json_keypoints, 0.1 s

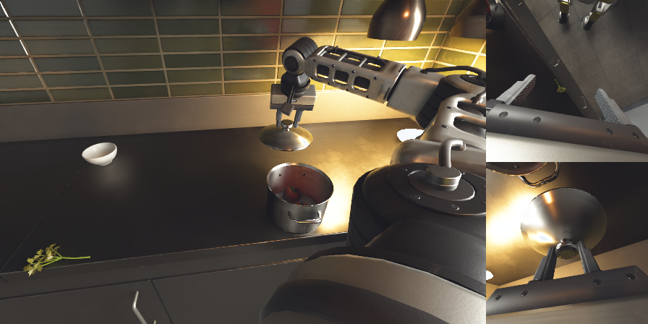R 350 -623 181, 20 -32 -92, 85 53 0, 40. L 340 -33 454, 0 0 -100, 0 100 0, 110. Camera 93 -70 462, 49 -65 -58, -80 -61 0
{"right": {"points": [325.9, -584.1, 291.9, 324.7, -638.6, 180.9, 375.3, -607.3, 181.0]}, "left": {"points": [340.5, -32.5, 573.7, 340.3, 32.5, 453.6, 340.4, -97.5, 453.7]}}

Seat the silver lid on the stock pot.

{"right": {"points": [292.2, -543.5, 299.2, 307.1, -586.9, 187.9, 324.5, -576.2, 187.9]}, "left": {"points": [340.1, -32.4, 573.9, 340.1, 32.5, 453.8, 340.2, -97.5, 454.0]}}
